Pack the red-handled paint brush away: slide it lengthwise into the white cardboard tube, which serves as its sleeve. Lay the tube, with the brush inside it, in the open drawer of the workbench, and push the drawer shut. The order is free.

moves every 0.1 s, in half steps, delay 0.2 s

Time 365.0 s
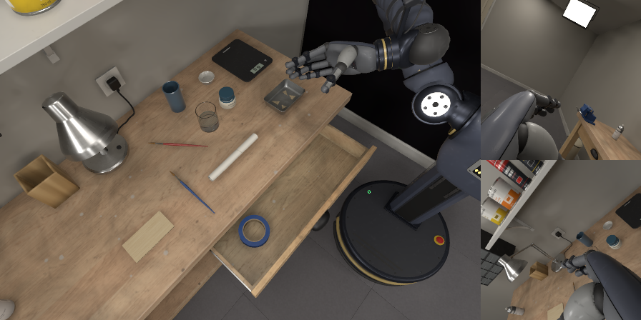C561 R527606358418517445451529582096t515488623i521606624m504606625r487607622l472604602e587610438 L593653229407523528535529589096t515512623i521394624m504394625r487393622l472396602e694714245

hold
R500494500 L500494500
R500482500e500482500 L500482500e500482500
R500464500e500464500 L500464500e500464500
R502452500e500454500 L500450500e498454499
R502448501e502454500 L502448500e495452497
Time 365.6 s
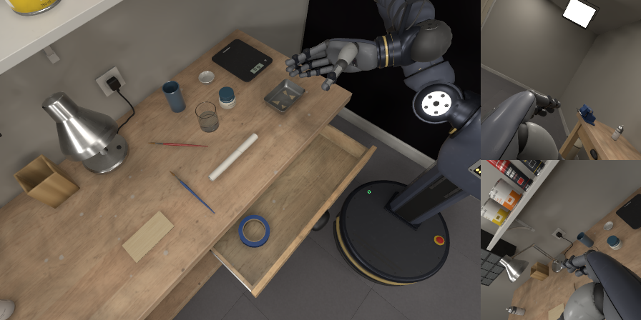C561 R526602358418517445451529582096t515488623i521606624m504606625r487607622l472604602e587606438 L593649229407523528535529589096t515512623i521394624m504394625r487393622l472396602e694710245

R500452500e502454500 L500452500e498454499
R500454500e500456500 L500456500e500456500
R500464500e498460500 L500464500e505460503
R500478500e497470503 L500478500e508472506
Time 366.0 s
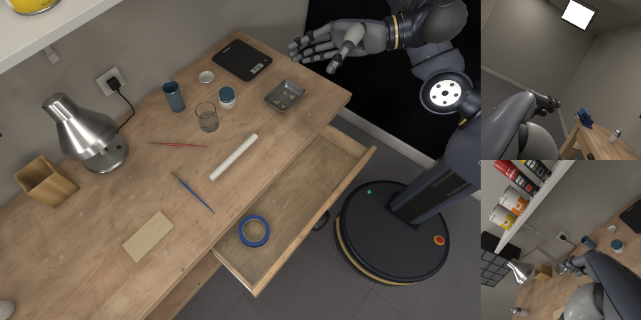C561 R527592358418517445451529582096t515488623i521606624m504606625r487607622l472604602e588598438 L593639229407524528535529589096t515512623i521394624m504394625r487393622l472396602e693703244

L500492502
hold
hold
hold
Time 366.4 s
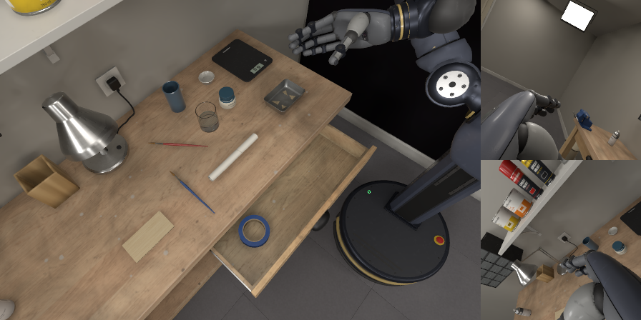C561 R527589358418517445451529582096t515488623i521606624m504606625r487607622l472604602e587592438 L593636229407524528535529589096t515512623i521394624m504394625r487393622l472396602e694697245

hold
Rm500499500
Ri498500500m500485500r500492501l500499501
Ri496500500m500453485r500462496l502480507
Ri495500500m501445465r502437471l505448498
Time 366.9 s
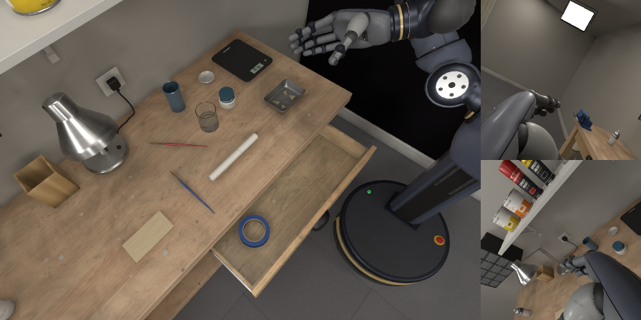C561 R527588358418517445451529582096t515488623i521606624m504605625r487606622l472604602e587592438 L593635229407524528535529589096t515512623i521394624m504394625r487393622l472396602e694697245

Rm502459453r502447450l507438471
Ri498500500m502483465r502475452l505460452
Rr501496474l502487464
Rl500500483
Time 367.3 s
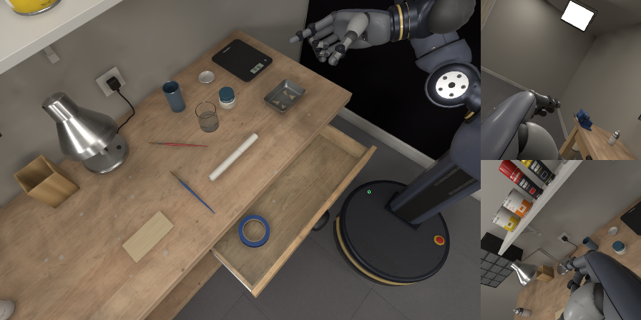C561 R527588358418517445451529582072t515488623i516604624m506545580r489540576l479538578e587592438 L593635229407524528535529589096t515512623i521394624m504394625r487393622l472396602e694697245

Rr500500498
R493504498t500508501i500492501m500500499r500500498l500501497
R480512493504498499500t500512501i500489501
R462522489505498497500t500513501i500488501
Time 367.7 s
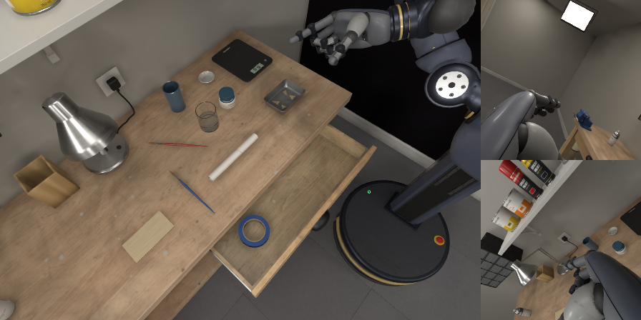C561 R527588358418517445451529582071t515488623i515605624m506543575r490540567l478538561e587592438 L593635229407524528535529589096t515512623i521394624m504394625r487393622l472396602e694697245

R444532483507496496500t500513500i500487500
R431540479509496496500t500513500i500486500
R424544476509496496500t500513500i500488500
R419546475511496493500t500512500i500489500
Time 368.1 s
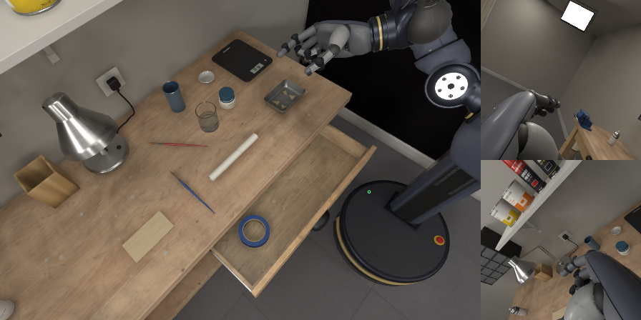C561 R517594355420522444450526583046t515505624i515588625m506543574r490540566l478539560e583593436 L593635229407524528535529589096t515512623i521394624m504394625r487393622l472396602e694697245

R419548475511494493500t500507500i500492500m500500499l501500499
R419548475511494495500t500499500i500498500m499500500l501500500
R417548476509494496500t500502500i500499500m500500501
R417546476509496496500t500508499i500490499m500500499r500500499l500500499
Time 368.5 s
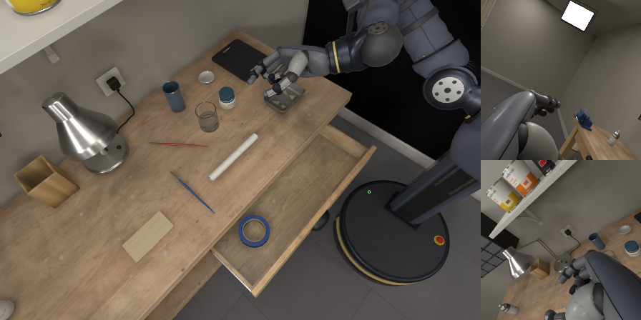C561 R500604349423530444448522583027t515518624i516574625m506543574r490540566l479539559e575593431 L593635229407524528535529589096t515512623i521394624m504394625r487393622l472396602e694697245

R419546475511496495500t501521496i502479495m500500497r500500497l500500497
R428542475511496495500t500503500i500498500m500501500r500501500l500500501
R439534479507496496500t500494501i499510501m500500502r500500501l500500501
R457522486505496497500m500500502
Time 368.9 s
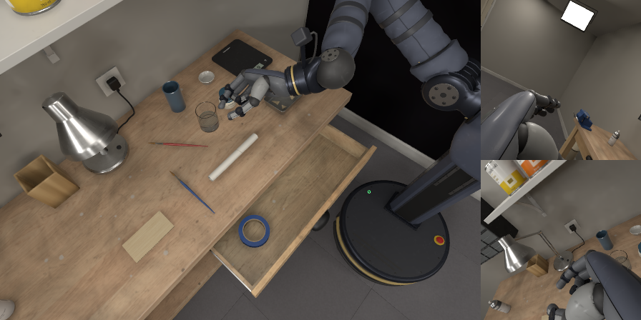C561 R483615344426537444446518583008t516529623i517561623m506543572r490540564l479539558e566593423 L593635229407524528535529589096t515512623i521394624m504394625r487393622l472396602e694697245

R482510494i499506501r500500501
hold
hold
hold
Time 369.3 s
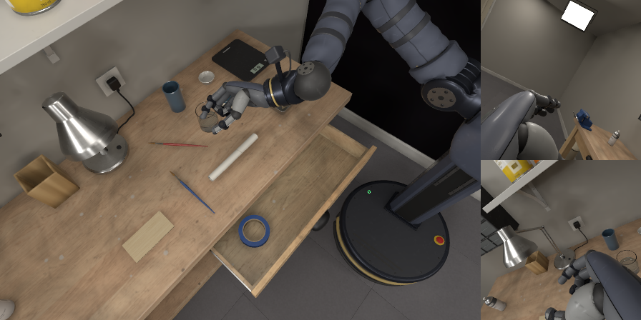C561 R476619342428541444445516582024t515520624i515575626m506544574r490540566l478539559e562593417 L593635229407524528535529589096t515512623i521394624m504394625r487393622l472396602e694697245

hold
hold
R500502498498500499500
R502508491491498496500
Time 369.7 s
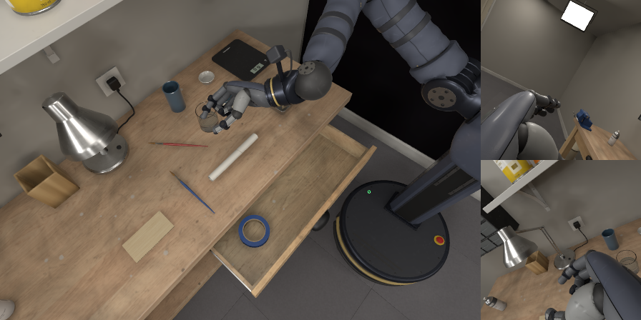C561 R476619342428540444445516582025t515519624i515575626m506543574r490540566l478539559e562593417 L593635229407524528535529589096t515512623i521394624m504394625r487393622l472396602e694697245

R506516482481494490500e496512507
R509524471471490485500e494518510
R513530464462488479500e493526512
R519534454450486474500e489536515
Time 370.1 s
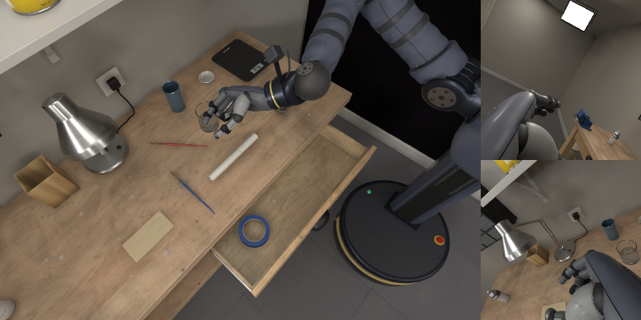C561 R477622338433537436443530577025t515519624i515575626m506543574r490540566l478539559e561595418 L593635229407524528535529589096t515512623i521394624m504394625r487393622l472396602e694697245

R527530444441486470500e488544518
R533522436431484464500e487552520
R538512430421484458500e487558520
R540494432412486454500e489562521
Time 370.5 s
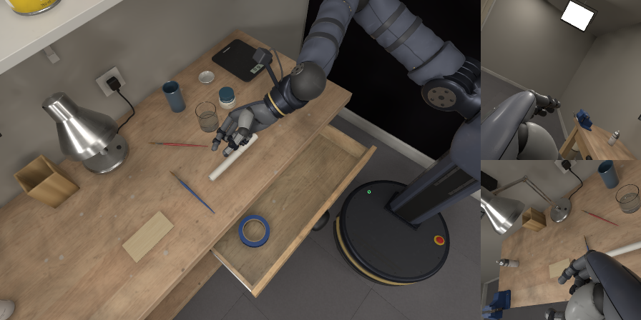C561 R483628325447520418448570550025t515519624i515575626m506543574r490540566l478539559e559604421 L593635229407524528535529589096t515512623i521394624m504394625r487393622l472396602e694697245

R542478438402486449500e488572518
R540456446394488442500e491582521
R532436465387490438500e492590517
R519422487382492435500
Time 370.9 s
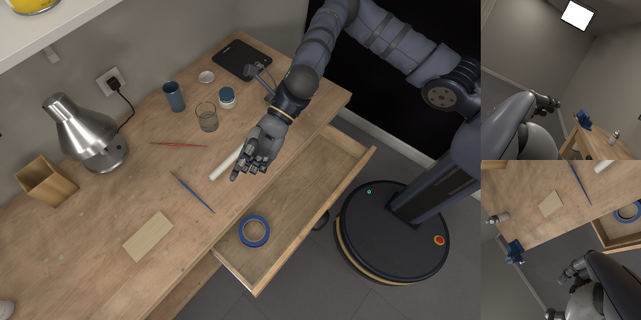C561 R491624313454483413474597495025t515519624i515575626m506543574r490540566l478539559e557614424 L593636229407524528535529589096t515512623i521394624m504394625r487393622l472396602e694697245

R502414514379494430500
R485416545376494426500
R465428575371496424500
R450450602371500422500 L500500500
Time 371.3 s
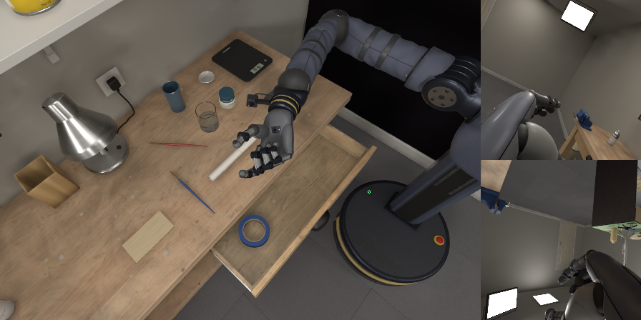C561 R491604315434444450523548416025t515519624i515575626m506543574r490540566l478539559e556637427 L593635229407524528535529589096t515512623i521394624m504394625r487393622l472396602e694697245

R436480622371502422500
R427516634372504421500e517596485
R426554637375506423500e520590480
R432592631379510424500e526590479
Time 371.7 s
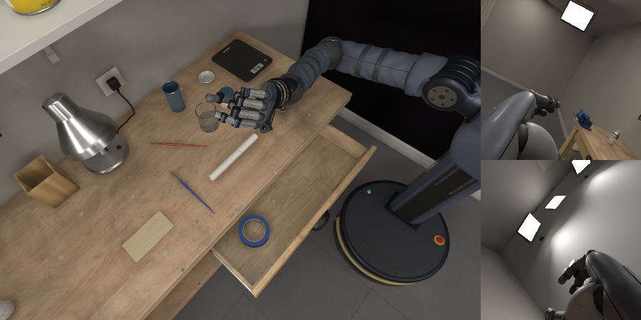C561 R479598337408462492525458413025t515519624i515575626m506543574r490540566l478539559e557652426 L593635229407524528535529589096t515512623i521394624m504394625r487393622l472396602e694697245

R443626618384514424500e526586473
R459648599392516426500e527578470
R477662578399518429500e527572470
R494668555408518433500e527566468
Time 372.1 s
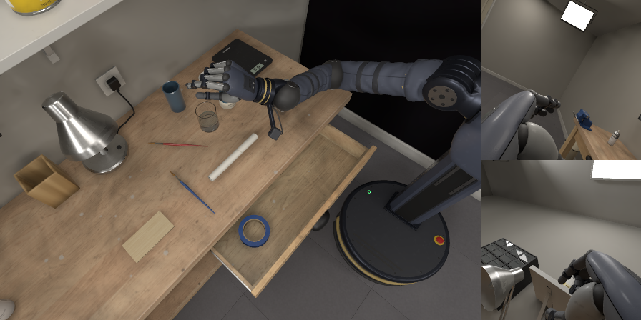C561 R465622364402521507478405478025t515519624i515575626m506543574r490540566l478539559e563671422 L593635229407524528535529589096t515512623i521394624m504394625r487393622l472396602e694697245

R511664534417520434500e527558468
R525654518428520438500e527550468
R535636508440518443500e524542473
R539618500450516451500e523536476
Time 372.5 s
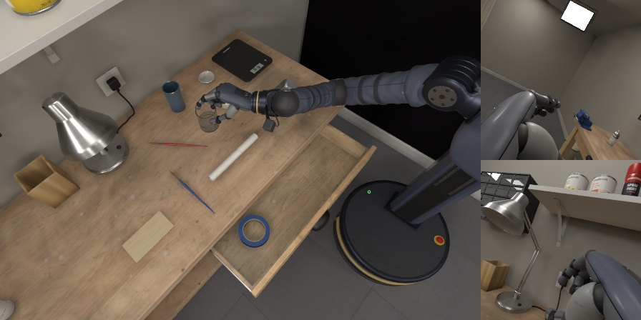C561 R467662374428568487434439544025t515519624i515575626m506543574r490540566l478539559e571688414 L593635229407524528535529589096t515512623i521394624m504394625r487393622l472396602e694697245

R540598494460514457500e519528479
R537580493470510462500e514522484
R531560494478508471500e511516487
R525542494484506479500e508512492
